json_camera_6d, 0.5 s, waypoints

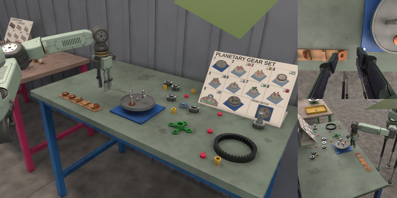R -220 -68 1225, -1 90 44, 81 26 -53, 41. Base. Camera 600, 1 -90 -44
{"arm": {"position": [-0.220, -0.068, 1.225], "rotation": [0.591, -0.352, 0.726, 0.806, 0.264, -0.529], "gripper": 0.041}, "base": [0.000, 0.000, 0.000]}

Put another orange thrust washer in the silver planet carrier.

{"arm": {"position": [-0.402, -0.067, 1.320], "rotation": [0.600, -0.343, 0.723, 0.800, 0.272, -0.535], "gripper": 0.041}, "base": [0.000, 0.000, 0.000]}
